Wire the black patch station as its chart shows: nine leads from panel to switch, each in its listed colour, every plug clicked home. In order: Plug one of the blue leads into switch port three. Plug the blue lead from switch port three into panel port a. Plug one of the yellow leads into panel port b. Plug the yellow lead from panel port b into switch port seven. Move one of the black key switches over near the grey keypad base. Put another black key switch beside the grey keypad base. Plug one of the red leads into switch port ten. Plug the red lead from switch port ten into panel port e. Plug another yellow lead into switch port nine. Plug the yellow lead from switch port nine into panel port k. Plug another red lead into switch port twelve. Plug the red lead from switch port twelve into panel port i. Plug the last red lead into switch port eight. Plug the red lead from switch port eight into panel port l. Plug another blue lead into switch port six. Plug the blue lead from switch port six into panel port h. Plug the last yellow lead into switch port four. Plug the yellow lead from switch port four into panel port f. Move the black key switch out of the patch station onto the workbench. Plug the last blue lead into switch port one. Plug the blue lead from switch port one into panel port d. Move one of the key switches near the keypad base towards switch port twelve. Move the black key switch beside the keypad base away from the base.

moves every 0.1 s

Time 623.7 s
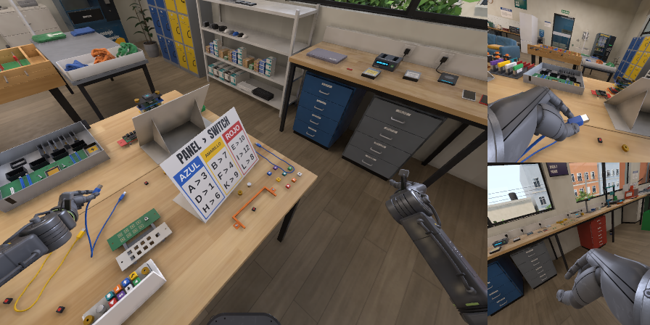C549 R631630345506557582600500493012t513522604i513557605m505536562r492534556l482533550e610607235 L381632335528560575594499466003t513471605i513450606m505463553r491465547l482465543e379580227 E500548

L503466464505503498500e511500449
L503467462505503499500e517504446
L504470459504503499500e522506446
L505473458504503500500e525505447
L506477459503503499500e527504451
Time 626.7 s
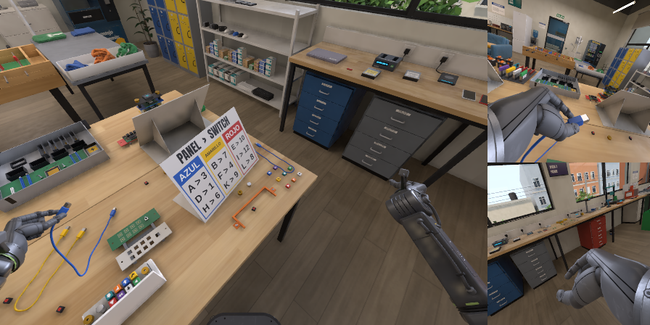C549 R631630345506557582600500493012t513522604i513557605m505536562r492534556l482533550e610607236 L385613308535553577591500459003t513471605i513450606m505463553r491465547l482465543e395581190 E500548

hold
hold
hold
hold
hold
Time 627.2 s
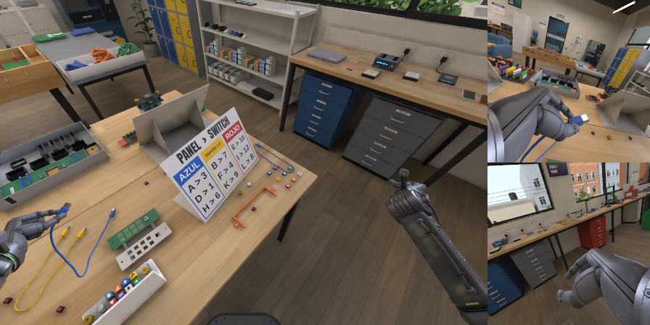C549 R631630345506557582600500493012t513522604i513557605m505536562r492534556l482533550e610607236 L385613308535553577591500459003t513471605i513450606m505463553r491465547l482465543e395581190 E500548

hold
hold
hold
hold
hold
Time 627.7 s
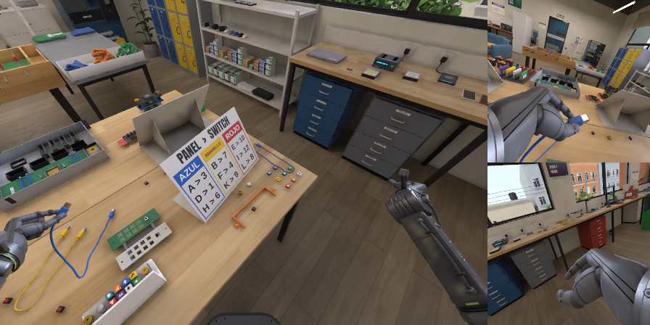C549 R631630345506557582600500493012t513522604i513557605m505536562r492534556l482533550e610607236 L385613308535553577591500459003t513471605i513450606m505463553r491465547l482465543e395581190 E500548

hold
hold
hold
hold
hold
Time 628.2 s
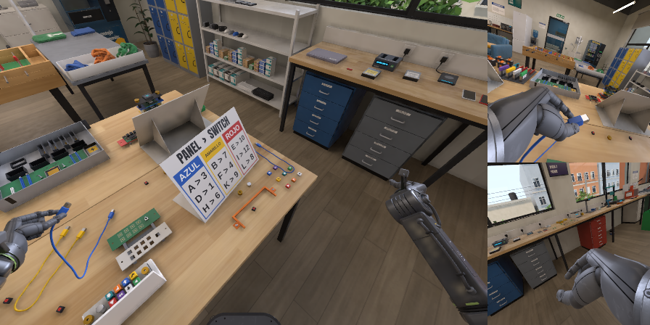C549 R631630345506557582600500493012t513522604i513557605m505536562r492534556l482533550e610607236 L385613308535553577591500459003t513471605i513450606m505463553r491465547l482465543e395581190 E500548

hold
hold
hold
hold
hold
